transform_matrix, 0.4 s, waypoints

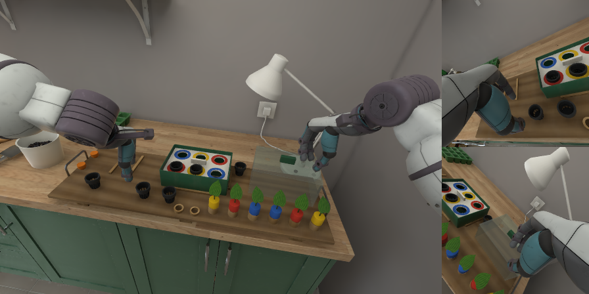R 672 -413 1144, -1 0 -100, 94 34 -1, 25, tips 21 35 153, 34 81 154, 9 81 154. L 608 95 1077, 4 1 -100, -94 -34 -4, 31, tips 21 -22 153, 21 -93 155, 9 -55 93. Base. Camera 172 -193 1488, 82 6 -56, 13 -99 8
right matrix: -0.338 0.941 -0.009 0.672 0.941 0.338 0.003 -0.413 0.006 -0.008 -1.000 1.144; gripper: 0.025; thumb: 0.021 0.035 0.153; index: 0.034 0.081 0.154; middle: 0.009 0.081 0.154
left matrix: 0.342 -0.939 0.035 0.608 -0.940 -0.341 0.015 0.095 -0.002 -0.038 -0.999 1.077; gripper: 0.031; thumb: 0.021 -0.022 0.153; index: 0.021 -0.093 0.155; middle: 0.009 -0.055 0.093
base: 0.000 0.000 0.000

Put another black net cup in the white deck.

left matrix: 0.342 -0.939 0.035 0.623 -0.940 -0.341 0.015 0.078 -0.003 -0.038 -0.999 1.005
